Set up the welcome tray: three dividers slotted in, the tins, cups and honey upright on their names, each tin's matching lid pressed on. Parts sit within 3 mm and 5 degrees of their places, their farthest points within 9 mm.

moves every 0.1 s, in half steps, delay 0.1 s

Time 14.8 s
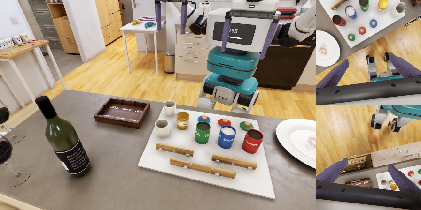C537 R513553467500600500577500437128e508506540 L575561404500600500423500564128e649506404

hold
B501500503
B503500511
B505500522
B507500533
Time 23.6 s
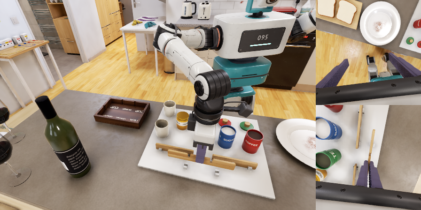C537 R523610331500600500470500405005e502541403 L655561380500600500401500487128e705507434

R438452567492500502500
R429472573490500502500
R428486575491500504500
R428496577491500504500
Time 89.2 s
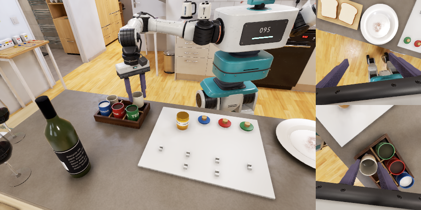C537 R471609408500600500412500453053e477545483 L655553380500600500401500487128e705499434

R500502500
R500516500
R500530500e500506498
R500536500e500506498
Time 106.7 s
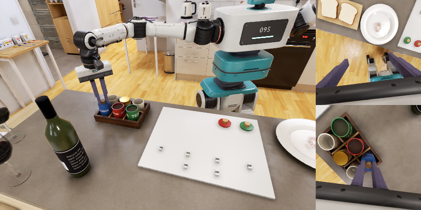C537 R433608402500600500411500454020e473547465 L655553380500600500401500487128e705499434

R500506500500500500520
R500502500
R500500500
hold
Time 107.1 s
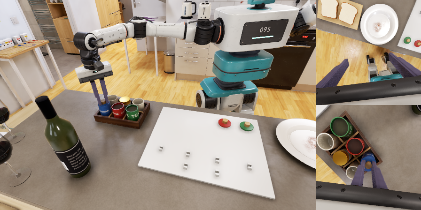C537 R433608402500600500411500454020e473547465 L655553380500600500401500487128e705499434

hold
hold
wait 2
R506478499
R519458495e500504502
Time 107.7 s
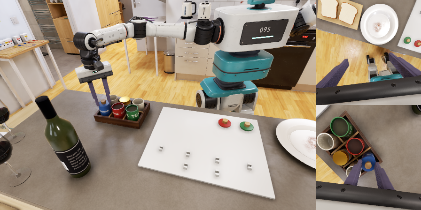C537 R433608402500600500411500454040e473547465 L655553380500600500401500487128e705499434

R551458492e500502510
R583468486e503496522
R603482483e503494520
R609494484e501498514
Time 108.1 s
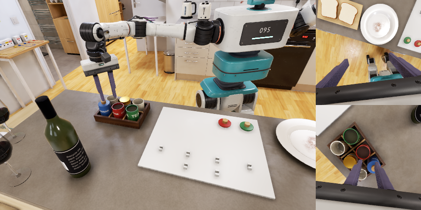C537 R447600399499600500411499454040e474547469 L655553380500600500401500487128e705499434

R611500481e500504508
R609502482
R611502481
R611502481
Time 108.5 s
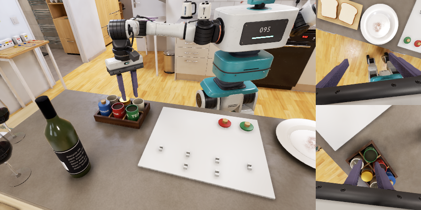C537 R468599396499600500411499454040e474547469 L655553380500600500401500487128e705499434

R611502481
R611500481
R611500481
R611500481
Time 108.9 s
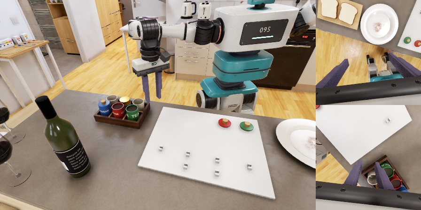C537 R495599391499600500411499454040e473549459 L655553380500600500401500487128e705499434

R609502482
R608502480
R608500480
R611500481
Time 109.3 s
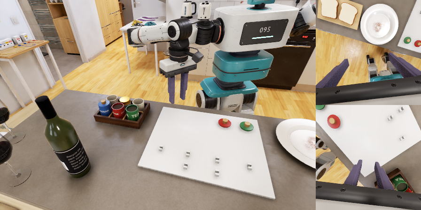C537 R516599387499600500411499454040e474552446 L655553380500600500401500487128e705499434

R611502481e535520399
R609506482
R606512480
R602524481e556506416
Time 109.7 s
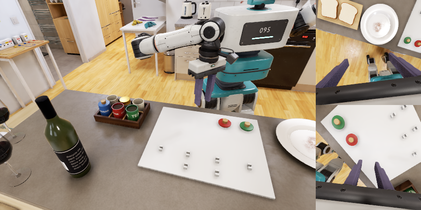C537 R541600383499600500411499454040e482557423 L655553380500600500401500487128e705499434

R591546484e548508437
R573562488e541520455
R544560493
R517546496
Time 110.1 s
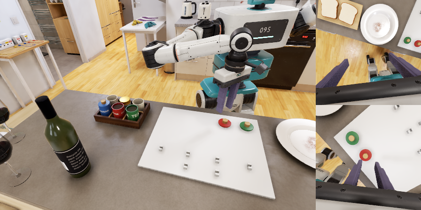C537 R561609380499600500411499454040e494560407 L655553380500600500401500487128e705499434

R504526499
hold
hold
hold
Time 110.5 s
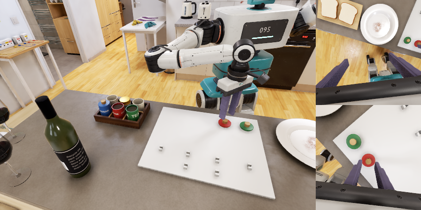C537 R563616379500600500411500454040e495563406 L655553380500600500401500487128e705499434

R500514500
R500528500
R500532500
R498528500
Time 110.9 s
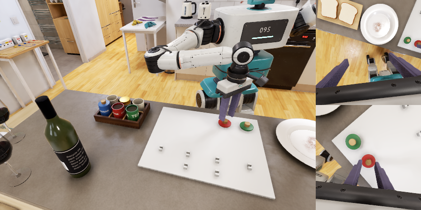C537 R563619379500600500411500454040e495565407 L655553380500600500401500487128e705499434

R500522500
R500516500500500500470
R500508500
R500504500
